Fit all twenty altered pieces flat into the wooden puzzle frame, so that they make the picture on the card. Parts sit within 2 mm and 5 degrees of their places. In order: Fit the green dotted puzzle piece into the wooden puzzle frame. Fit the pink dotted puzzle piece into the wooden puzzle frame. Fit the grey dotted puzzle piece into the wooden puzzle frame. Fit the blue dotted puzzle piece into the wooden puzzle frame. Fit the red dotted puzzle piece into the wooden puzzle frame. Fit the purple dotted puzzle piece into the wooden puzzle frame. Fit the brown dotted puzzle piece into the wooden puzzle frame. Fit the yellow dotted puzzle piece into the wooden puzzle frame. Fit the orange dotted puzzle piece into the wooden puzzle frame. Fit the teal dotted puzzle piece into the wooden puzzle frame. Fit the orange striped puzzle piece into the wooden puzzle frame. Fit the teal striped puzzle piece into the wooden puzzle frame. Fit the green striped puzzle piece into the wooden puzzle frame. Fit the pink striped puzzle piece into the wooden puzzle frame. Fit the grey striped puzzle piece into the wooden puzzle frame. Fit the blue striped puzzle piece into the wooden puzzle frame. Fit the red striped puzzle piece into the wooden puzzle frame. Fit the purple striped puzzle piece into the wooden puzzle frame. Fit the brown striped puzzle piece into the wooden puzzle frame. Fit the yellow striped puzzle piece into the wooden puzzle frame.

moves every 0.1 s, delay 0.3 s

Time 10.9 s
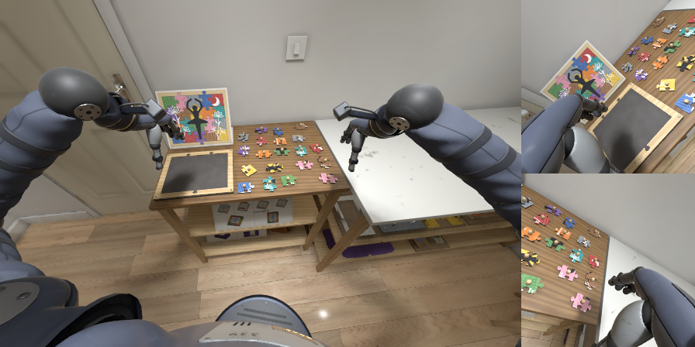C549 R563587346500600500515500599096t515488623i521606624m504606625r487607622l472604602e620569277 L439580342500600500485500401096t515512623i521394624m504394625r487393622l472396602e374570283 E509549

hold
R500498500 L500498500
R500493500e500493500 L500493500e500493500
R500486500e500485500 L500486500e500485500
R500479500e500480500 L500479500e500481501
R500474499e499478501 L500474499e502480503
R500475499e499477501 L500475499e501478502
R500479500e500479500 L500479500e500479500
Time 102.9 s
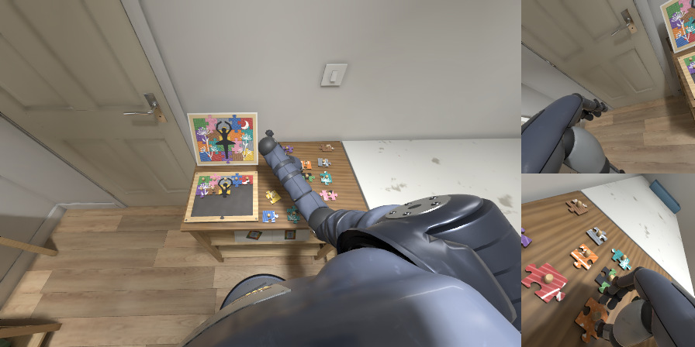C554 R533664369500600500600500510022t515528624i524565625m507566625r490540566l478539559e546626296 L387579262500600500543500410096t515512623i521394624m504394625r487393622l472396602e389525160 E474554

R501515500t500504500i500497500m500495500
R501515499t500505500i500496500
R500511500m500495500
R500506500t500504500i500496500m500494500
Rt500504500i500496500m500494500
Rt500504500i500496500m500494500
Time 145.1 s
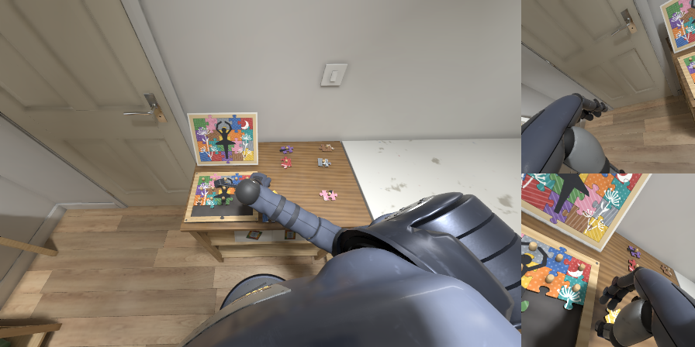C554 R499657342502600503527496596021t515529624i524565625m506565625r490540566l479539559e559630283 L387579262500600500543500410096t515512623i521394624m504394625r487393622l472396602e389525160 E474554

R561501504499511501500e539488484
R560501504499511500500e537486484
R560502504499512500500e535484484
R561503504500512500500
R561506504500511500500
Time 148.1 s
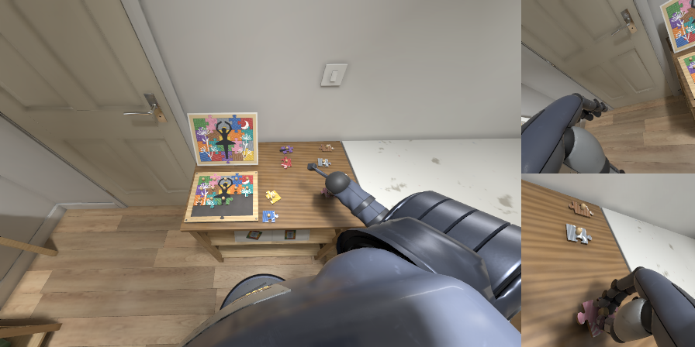C554 R575663347500600500570500571007t515536625i524559626m506557626r490540565l479539558e602614260 L387579262500600500543500410096t515512623i521394624m504394625r487393622l472396602e389525160 E474554

R500500500
R498499500500499500500
R491498499500496500500
R481496499500491500500
R464494498500484501500
R449494497500478501500e498501513
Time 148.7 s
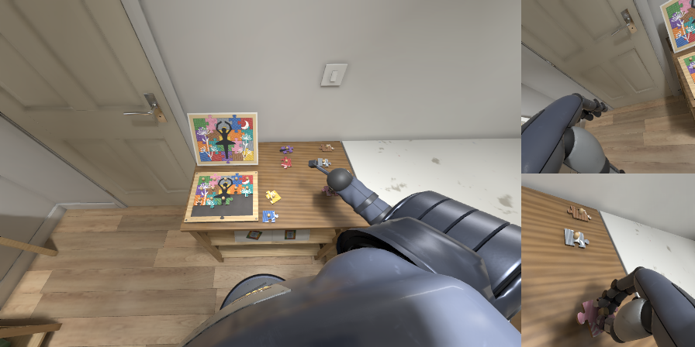C554 R574660347500600500570500572007t515536625i524559626m506557626r490540565l479539558e603613261 L387579262500600500543500410096t515512623i521394624m504394625r487393622l472396602e389525160 E474554

R441495497500475501500e496503517
R440497497500473501500e492505519
R439498496501473502500e489507519
R439499496501473502500
R439499496501473501500
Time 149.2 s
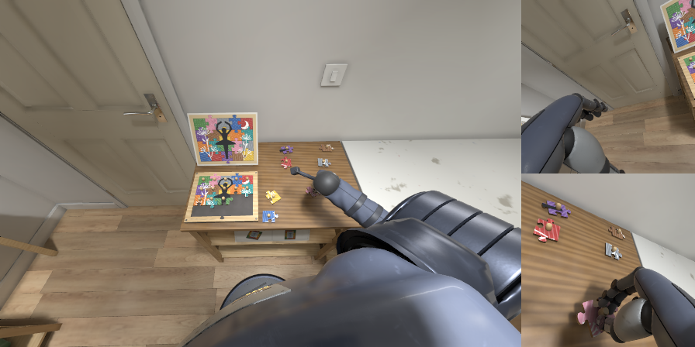C554 R553658346499600500544500590007t515536625i524559626m506557626r490540565l478539558e602614267 L387579262500600500543500410096t515512623i521394624m504394625r487393622l472396602e389525160 E474554

R439500496500473501500
R438500496500473502500
R438500497501473502500
R438501497501473502500
R439502496501473502500e472504527
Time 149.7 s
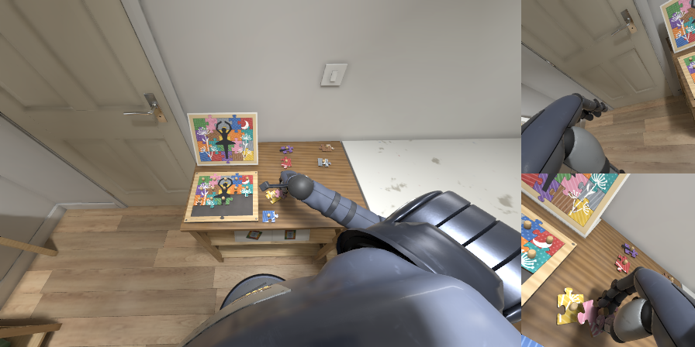C554 R520657344498600500494499600007t515536625i524559626m506557626r490540565l479539558e593619278 L387579262500600500543500410096t515512623i521394624m504394625r487393622l472396602e389525160 E474554

R440504496501473502500
R444506497501475502500
R457507498501481502500
R472509498501488501500
R487511499500494501500
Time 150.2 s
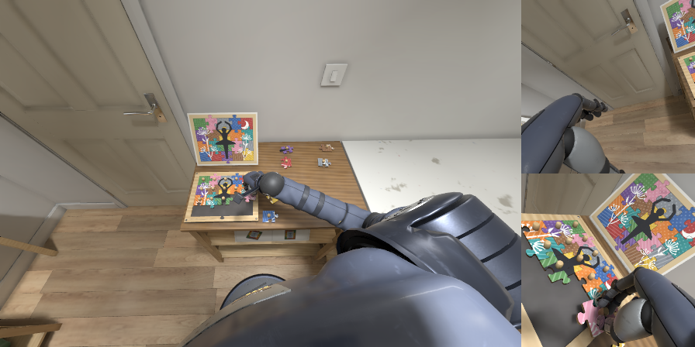C554 R487658342496600501447497585007t515536625i524559626m506557626r490540565l479539558e577622292 L387579262500600500543500410096t515512623i521394624m504394625r487393622l472396602e389525160 E474554

R496512500
R500510500
R500507499
hold
R500501500
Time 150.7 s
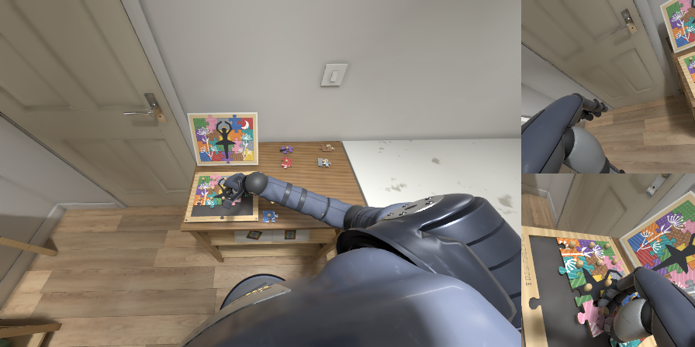C554 R474664341495600501431496572007t515536625i524559626m506557626r490540565l479539558e569623297 L387579262500600500543500410096t515512623i521394624m504394625r487393622l472396602e389525160 E474554

hold
hold
hold
R501501500501500500500
R501502500
R500503500501499499500
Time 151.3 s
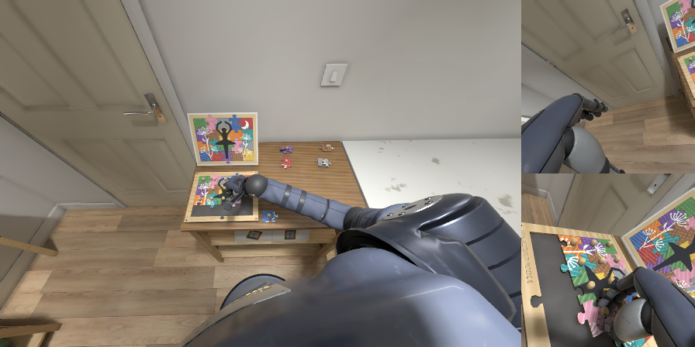C554 R474665341494600501431496572007t515536625i524559626m506557626r490540565l479539558e569623296 L387579262500600500543500410096t515512623i521394624m504394625r487393622l472396602e389525160 E474554

R500504500
R500504500500500500500
R500504500
hold
hold
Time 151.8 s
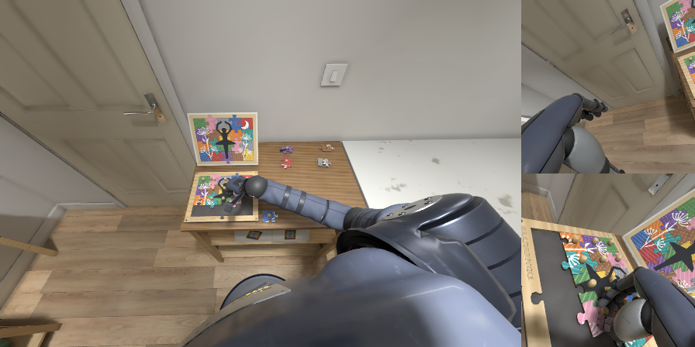C554 R474667341495600502430495571007t515536625i524559626m506557626r490540565l479539558e569623296 L387579262500600500543500410096t515512623i521394624m504394625r487393622l472396602e389525160 E474554

Rt500501500
R500499500m500499500
Rt500499500i500501500m500501500
Rt500498500i500503500m500502500
Rt500496500i500504500m500504500
R500498501t500495500i500505500m500505500
R500490500t500494500m500507500r500500501l500500501
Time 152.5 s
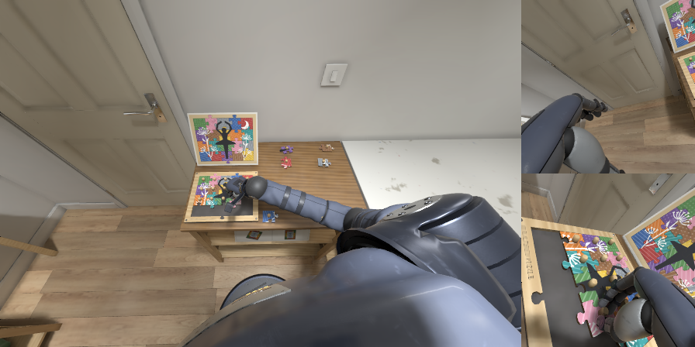C554 R474668341495600502430495571009t515535625i524560626m506557626r490540565l479539558e569624295 L387579262500600500543500410096t515512623i521394624m504394625r487393622l472396602e389525160 E474554

R502482500500501500500
R509483504500505500500t500498500
R518488509500510500500
R533490517499519500500
R546490523498526500500e518497492
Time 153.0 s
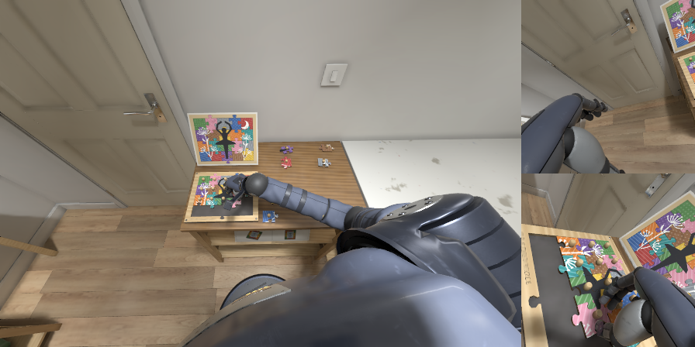C554 R475662341495600502431495573022t515528625i524565626m506565626r490540566l478539559e570623296 L387579262500600500543500410096t515512623i521394624m504394625r487393622l472396602e389525160 E474554

R553492527498530499500
R556494528498532499500
R556497528498532499500
R555499529499532499500
R556500529499532499500
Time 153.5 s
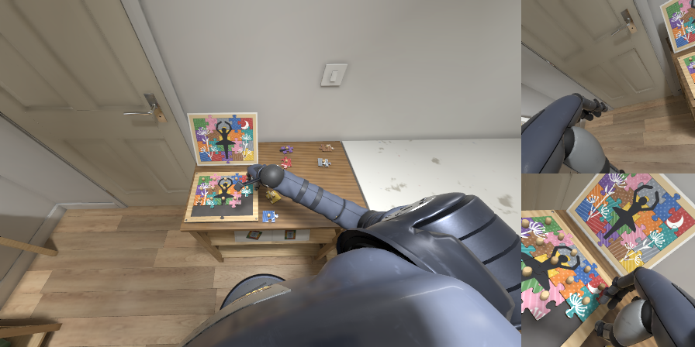C554 R496657352495600501468497595023t515528625i524566626m506566626r490540566l478539559e577622292 L387579262500600500543500410096t515512623i521394624m504394625r487393622l472396602e389525160 E474554

R556501528499532499500e503499500
R556501528499532499500e500498504
R556501529499532498500e496499507
R556502529499532498500e493499510
R555503529499533499500e491498514
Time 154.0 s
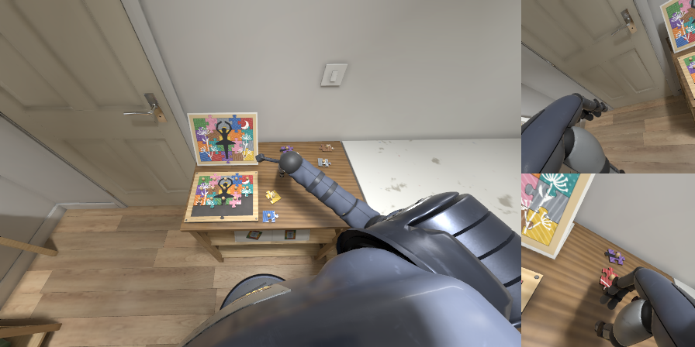C554 R527657368496600501527500596023t515528625i524566626m506566626r490540566l478539559e581622289 L387579262500600500543500410096t515512623i521394624m504394625r487393622l472396602e389525160 E474554

R555504529499533499500e490496518
R555506528499532499500
R554509528499531499500
R550512526500529498500
R538512520500522498500
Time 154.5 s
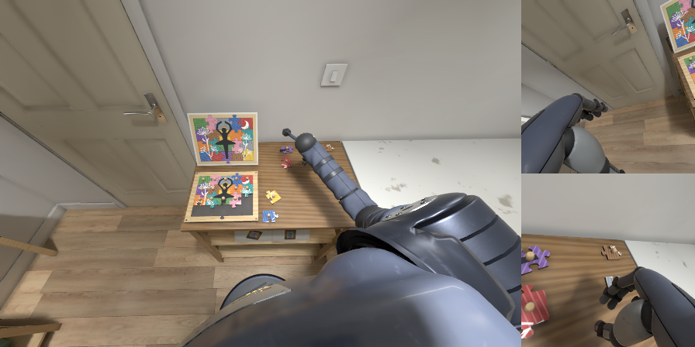C554 R557658383498600500577501564023t515528625i524566626m506566626r490540566l478539559e578621295 L387579262500600500543500410096t515512623i521394624m504394625r487393622l472396602e389525160 E474554

R524509513500514499500
R512504506500507500500
hold
hold
hold
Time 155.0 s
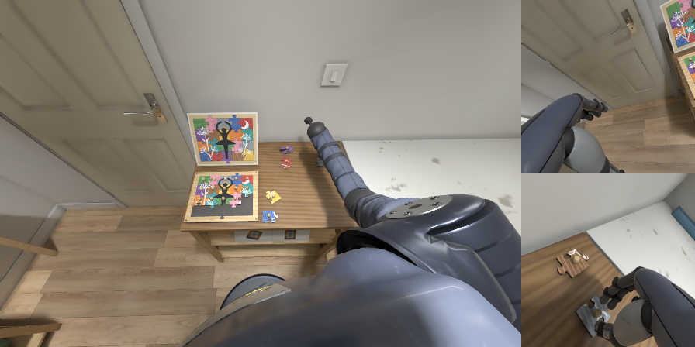C554 R578663393499600500596501528023t515528625i524566626m506566626r490540566l478539559e572616306 L387579262500600500543500410096t515512623i521394624m504394625r487393622l472396602e389525159 E474554

R500508500500500499500
R500515500t500506500i500495500m500495500
R500515500t500507500i500494500m500494500
R500510500t500506500i500494500m500494500
R500505500t500506499i500493499m500494499
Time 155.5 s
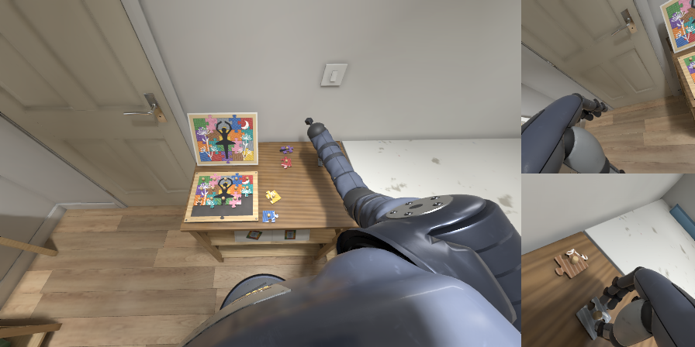C554 R578666393500600500596500527022t515528625i524565626m506566626r490540566l478539559e571616307 L387579262500600500543500410096t515512623i521394624m504394625r487393622l472396602e389525160 E474554

Rt500505500i500494500m500494500
Rt500501500i500494500m500499500
Rt500501499i499500499m500499499
Ri499501499r500501499l501500499
Rt501502499
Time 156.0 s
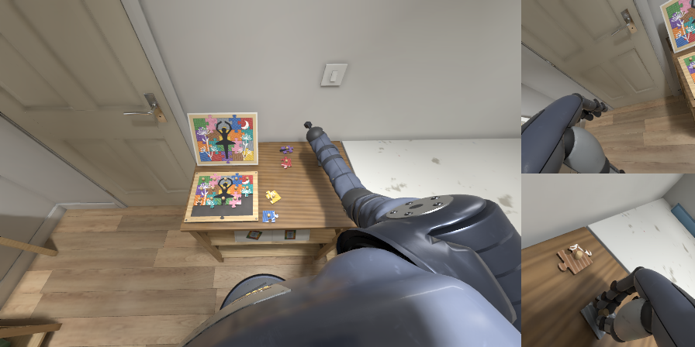C554 R578669393500600500596500527006t515536625i524556626m507558626r490540566l478539559e570616307 L387579262500600500543500410096t515512623i521394624m504394625r487393622l472396602e389525160 E474554

R500495500
R500488500
R500480500
R500477500e508496501
R500484500
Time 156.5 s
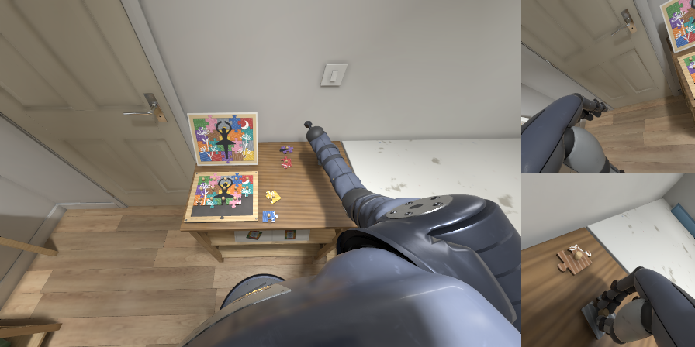C554 R578668393500600500596500527008t515535624i524557625m506558625r490541565l479539558e570616307 L387579262500600500543500410096t515512623i521394624m504394625r487393622l472396602e389525160 E474554

hold
hold
hold
R494498496500494500500
R487497492500486500500
R477495486500475500500
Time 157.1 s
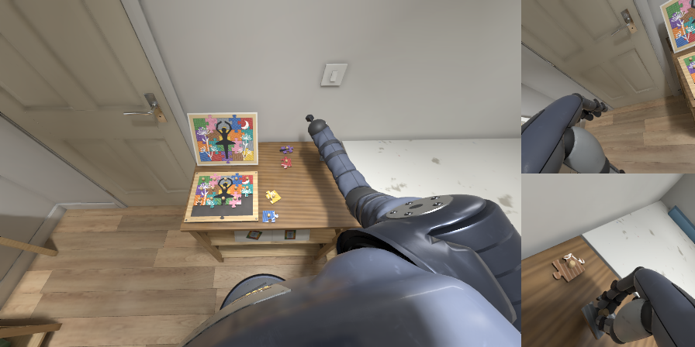C554 R578661393500600500596500527008t515535624i524557625m506558625r490541565l479539558e573615307 L387579262500600500543500410096t515512623i521394624m504394625r487393622l472396602e389525160 E474554

R467494481500465500500
R462495478500459500500
R460496478500458501500e531496475
R460497478500457501500
R460498477500457501500
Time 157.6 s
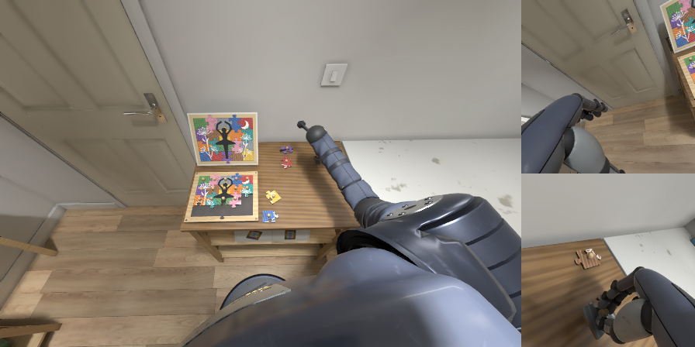C554 R568659388500600500581500559008t515535624i524557625m506558625r490541565l479539558e579618298 L387579262500600500543500410096t515512623i521394624m504394625r487393622l472396602e389525160 E474554

R460499477500457501500
R460499478500458501500
R460500478499458501500
R460500477499457501500
R460500478500457501500
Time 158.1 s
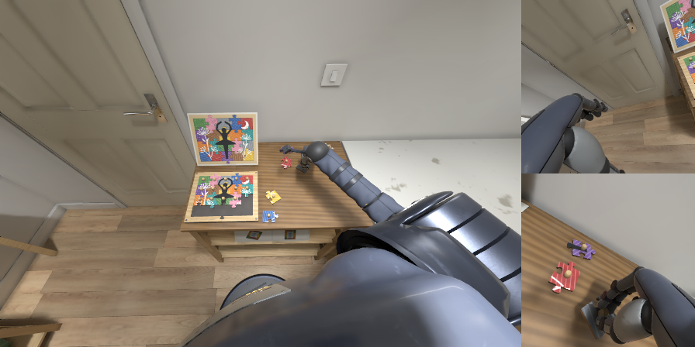C554 R547657376500600500514500599008t515535624i524557625m506558625r490541565l479539558e594614288 L387579262500600500543500410096t515512623i521394624m504394625r487393622l472396602e389525160 E474554

R460499478500457501500
R461499478500457501500
R461499479500458501500
R460500479499458501500
R460501479499457501500
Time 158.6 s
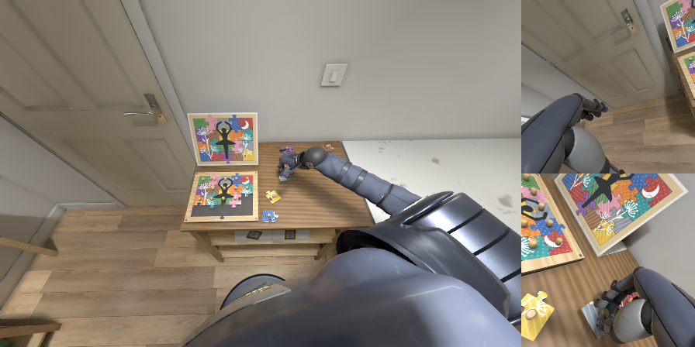C554 R525657363501600500439501579008t515535624i524557625m506558625r490541565l479539558e602605294 L387579262500600500543500410096t515512623i521394624m504394625r487393622l472396602e389525160 E474554

R460501479499457501500
R460502479500458501500
R460503479500459501500
R463504480499461501500
R472506485499470501500
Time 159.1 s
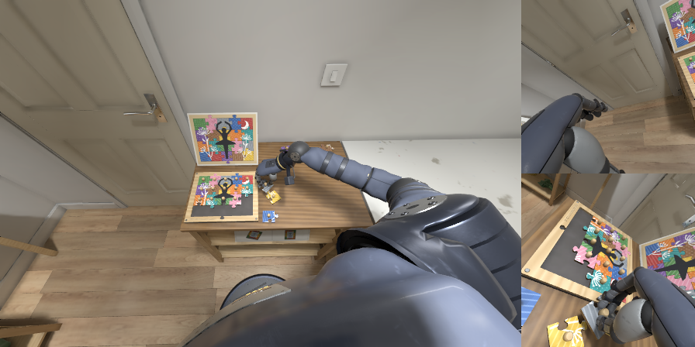C554 R503658351501600499401501512008t515535624i524557625m506558625r490541565l479539558e593603308 L387579262500600500543500410096t515512623i521394624m504394625r487393622l472396602e389525160 E474554

R482508491500481500500
R492510495500491500500
R498511498
R501510500
R500506501
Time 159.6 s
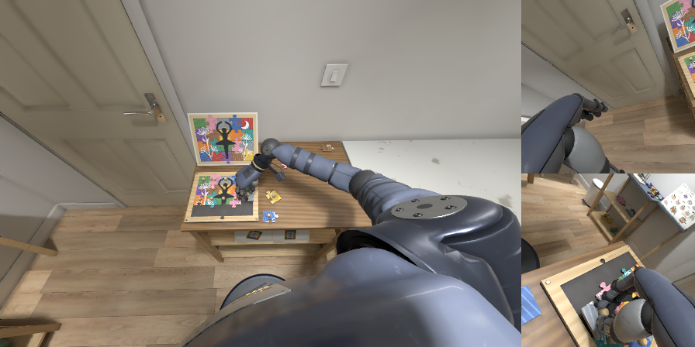C554 R487661342500600499412500453008t515535624i524557625m506558625r490541565l479539558e574607317 L387579262500600500543500410096t515512623i521394624m504394625r487393622l472396602e389525160 E474554

R500503501
R500501500
hold
hold
hold
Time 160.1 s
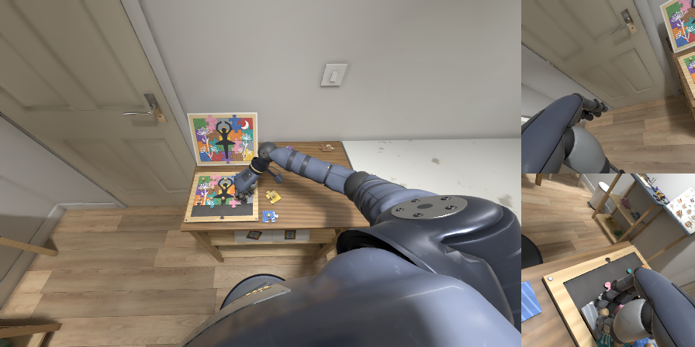C554 R486665341500600499413499450008t515535624i524557625m506558625r490541565l479539558e572609316 L387579262500600500543500410096t515512623i521394624m504394625r487393622l472396602e389525160 E474554

hold
R500501500501499501500
R501502500
R501503500
R500504500
R500505500
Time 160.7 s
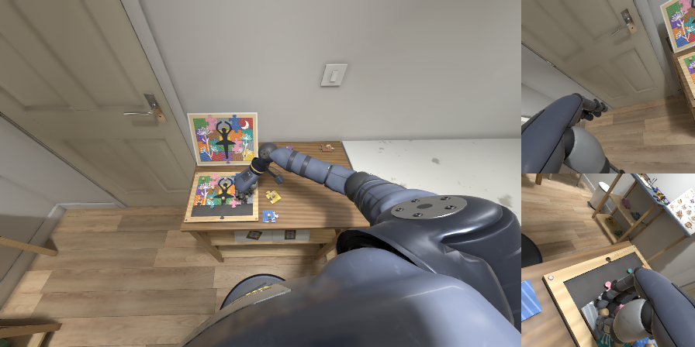C554 R486666341499600500413499450008t515535624i524557625m506558625r490541565l479539558e572609316 L387579262500600500543500410096t515512623i521394624m504394625r487393622l472396602e389525160 E474554

R500504500
hold
Rt499502500r500500499
hold
hold
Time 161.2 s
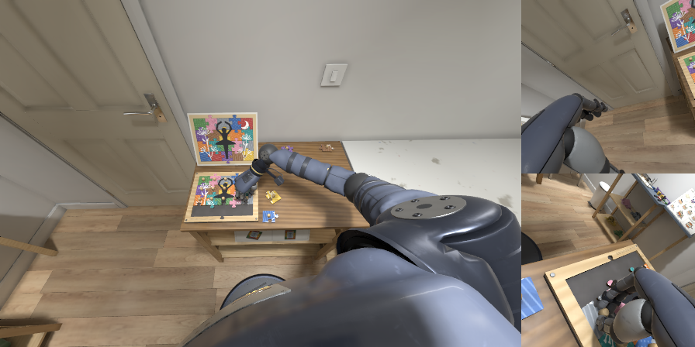C554 R486667342499600500413499450008t515535624i524557625m506558625r490541565l479539558e572609315 L387579262500600500543500410096t515512623i521394624m504394625r487393622l472396602e389525160 E474554

Rm500499500
R500499500t500501500m500499500
Rt500499500i500501500m500501500
Rt500498500i500503500m500502500
Rt500496500i500504500m500504500
R500498500t500495500i500505500m500505500
R500490500t500495500i500505500m500505500r500500501l500500501
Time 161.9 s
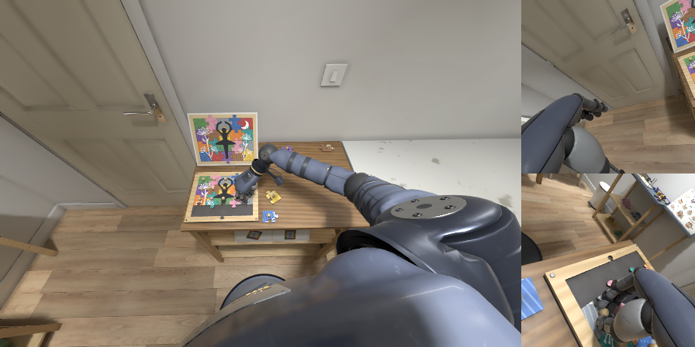C554 R486667341499600500413499450009t515535625i524558625m507558626r490540564l479539558e572609315 L387579262500600500543500410096t515512623i521394624m504394625r487393622l472396602e389525160 E474554

R501482499500501500500
R504483497500506500500r500500501
R507489494500513500500r500500501
R514493488500525500500
R519495484500535500500
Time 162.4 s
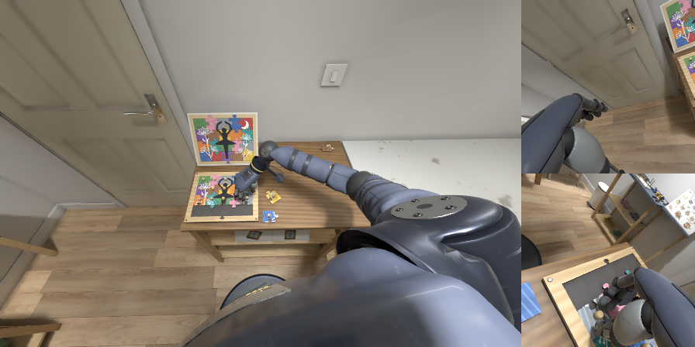C554 R486662341499600500413499451021t515529625i524565625m507565626r490540565l479539559e573608316 L387579262500600500543500410096t515512623i521394624m504394625r487393622l472396602e389525160 E474554

R522498481500541500500e542500466
R522500480499542500500e535504460
R522501480499542500500e527509455
R521502481500543500500e517516448
R521505481500542500500
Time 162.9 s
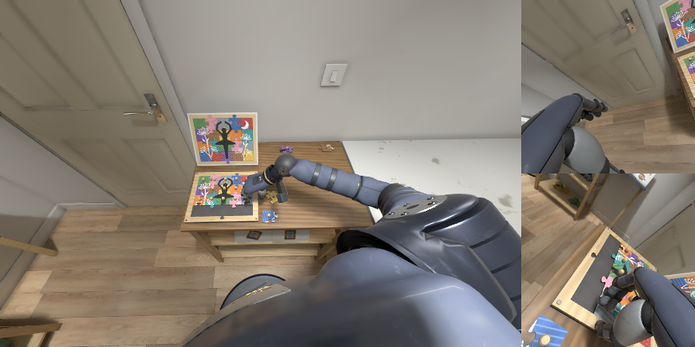C554 R495659334500600500400500507022t515528625i524565625m507565626r490540566l479539559e590607305 L387579262500600500543500410096t515512623i521394624m504394625r487393622l472396602e389525160 E474554

R520508482500540499500
R516510487500531499500
R510510492500520499500
R505507496500509499500
R502503499500503499500
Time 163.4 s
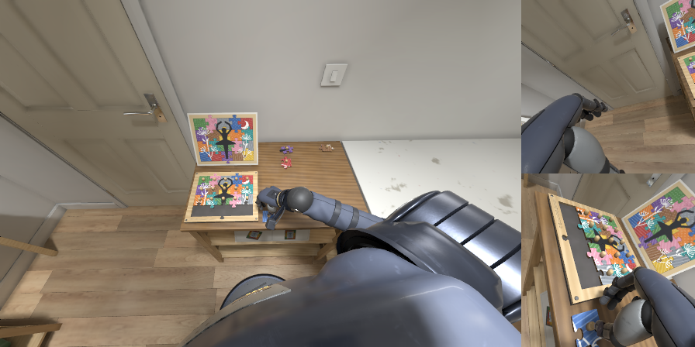C554 R506661324499600500432499573022t515528625i524565625m507565626r490540566l479539559e598615277 L387579262500600500543500410096t515512623i521394624m504394625r487393622l472396602e389525160 E474554

hold
hold
R500507499
R500514500t500506500i500496500m500495500
R500515500t500507500i500495500m500494500
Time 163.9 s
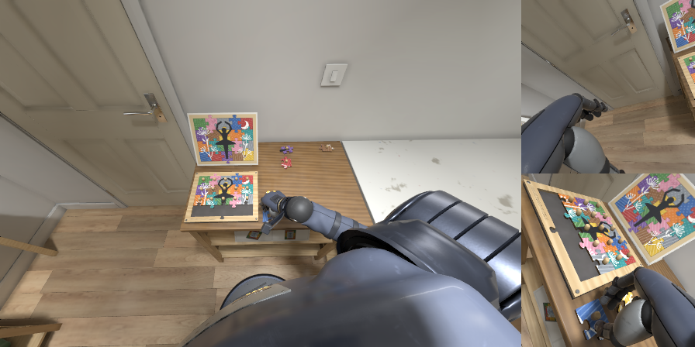C554 R508664322500600500442500581022t515528625i524565625m507565626r490540566l479539559e596618267 L387579262500600500543500410096t515512623i521394624m504394625r487393622l472396602e389525160 E474554

R500512500t500507500i500495500m500494500
Rt500506500i500494500m500494500
Rt500506500i500495500m500494500
R500500500t500502499i500498500m500498499
Rt500503498
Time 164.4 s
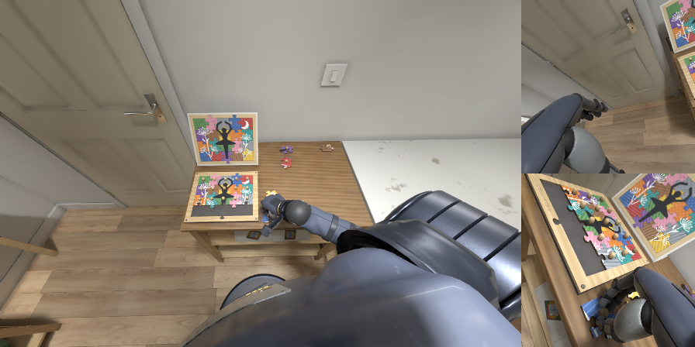C554 R509670322500600500442500581009t515535625i524560626m507559626r490540566l479539559e595619266 L387579262500600500543500410096t515512623i521394624m504394625r487393622l472396602e389525160 E474554

Rr500500499l500500499
R500499500
R500494500
R500488500
R500480500
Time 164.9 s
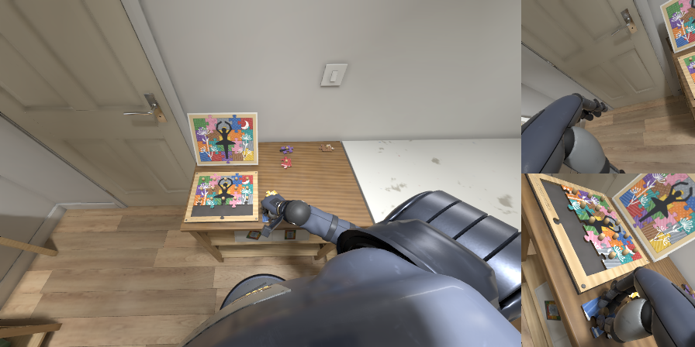C554 R508670322500600500442500581007t515536624i524558626m507557626r490540565l479539559e595619266 L387579262500600500543500410096t515512623i521394624m504394625r487393622l472396602e389525160 E474554

R500477500
R500484500
hold
hold
hold
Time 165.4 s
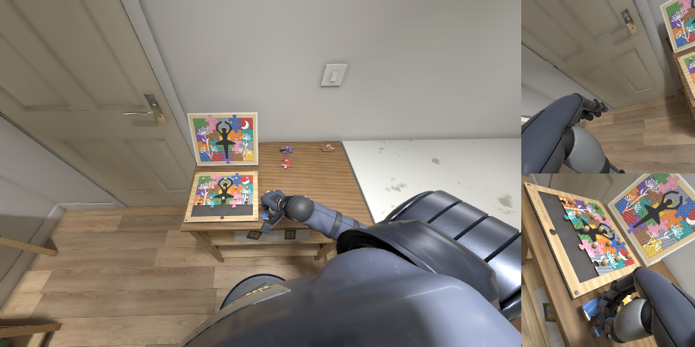C554 R508661322500600500442499581007t515536624i524558626m507557626r490540565l478539558e596618268 L387579262500600500543500410096t515512623i521394624m504394625r487393622l472396602e389525160 E474554

R491497501500494500500
R480495502499487500500
R464494504499477501500
R451494504499469501500
R443495505499464501500
R440497505499462502500
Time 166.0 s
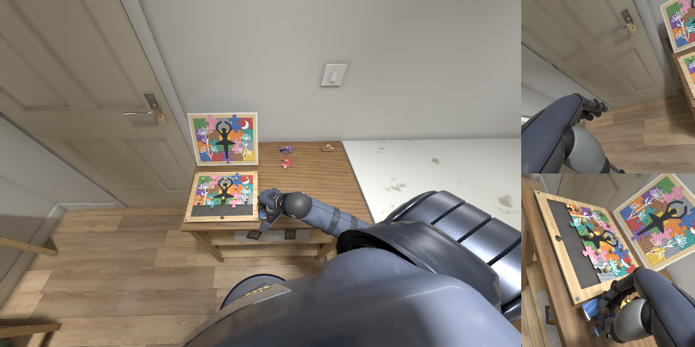C554 R504660323500600500434500576007t515536624i524558626m507557626r490540565l478539558e594619273 L387579262500600500543500410096t515512623i521394624m504394625r487393622l472396602e389525160 E474554

R440498505499461502500
R440498505499461502500
R440499506499462503500e438492539
R440500506499462503500e432489531
R441503505499462503500e426485524
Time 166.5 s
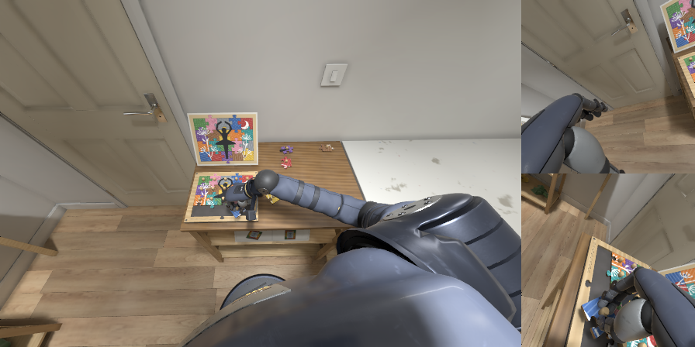C554 R475658325500600498402500520007t515536624i524558626m507557626r490540565l478539558e575619301 L387579262500600500543500410096t515512623i521394624m504394625r487393622l472396602e389525160 E474554

R444505504499465503500
R458507502500473502500
R474509502500483502500
R489511501500492502500
R498511500
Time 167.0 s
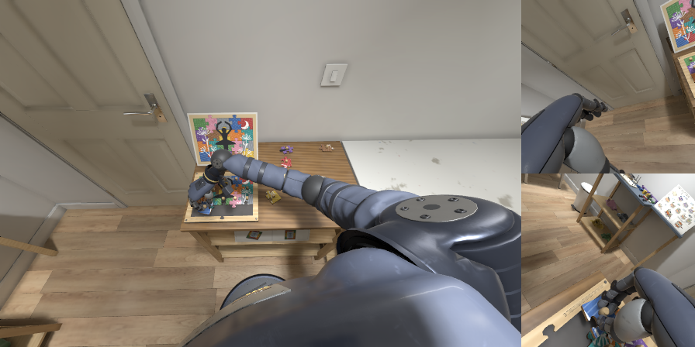C554 R443659328498600495412496452007t515536624i524558626m507557626r490540565l478539558e537611317 L387579262500600500543500410096t515512623i521394624m504394625r487393622l472396602e389525159 E474554

R501510500
R500507500
hold
R500501500
hold
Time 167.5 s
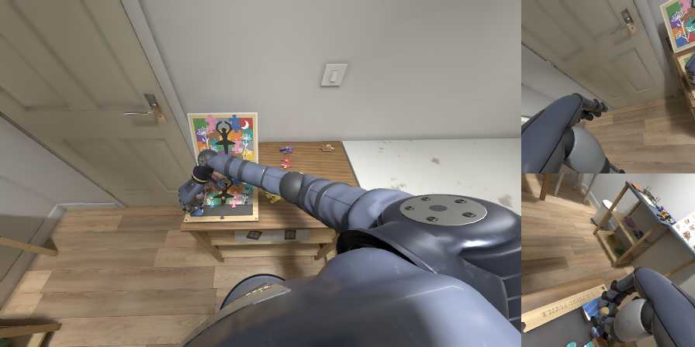C554 R436665328497600495421494438007t515536624i524558626m507557626r490540565l478539558e525609316 L387579262500600500543500410096t515512623i521394624m504394625r487393622l472396602e389525160 E474554

hold
hold
R501501500
R501502500
R501504500
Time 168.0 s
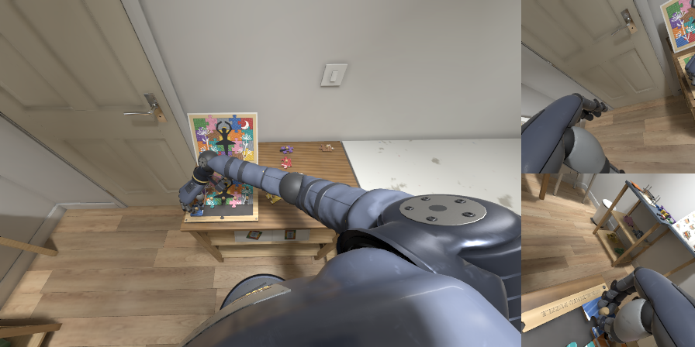C554 R436666328497600495421494439007t515536624i524558626m507557626r490540565l478539558e525609316 L387579262500600500543500410096t515512623i521394624m504394625r487393622l472396602e389525160 E474554

R500505500
R500504500
R500504500
hold
hold
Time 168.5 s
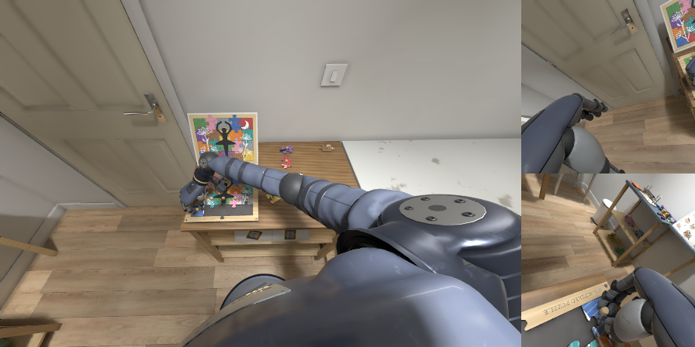C554 R436667329497600495421494439007t515536624i524559626m507557626r490540565l478539558e525609316 L387579262500600500543500410096t515512623i521394624m504394625r487393622l472396602e389525160 E474554

hold
R501501500
R501499500
R500496500
R500494500500499500500
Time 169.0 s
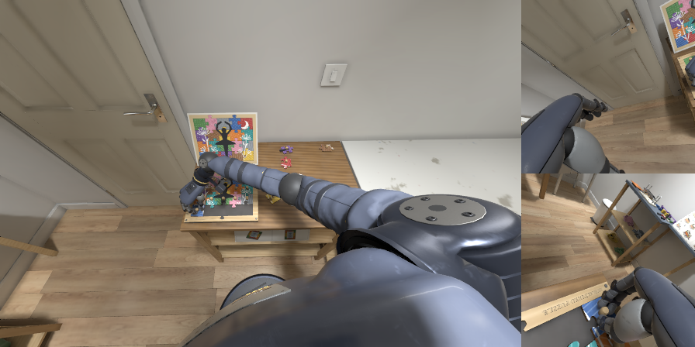C554 R436667329497600495421494439007t515536624i524559626m507557626r490540565l478539558e525609316 L387579262500600500543500410096t515512623i521394624m504394625r487393622l472396602e389525160 E474554

hold
R500498500500500500500
hold
R500500501
hold
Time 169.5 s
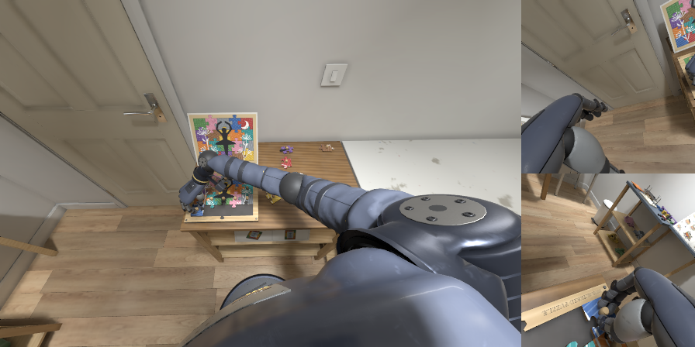C554 R436665328497600495422495438007t515536624i524559626m507557626r490540565l478539558e525609316 L387579262500600500543500410096t515512623i521394624m504394625r487393622l472396602e389525160 E474554

R500500501497500499500
R499500501495499498500
R499501500496499498500
R499502500
R500503500
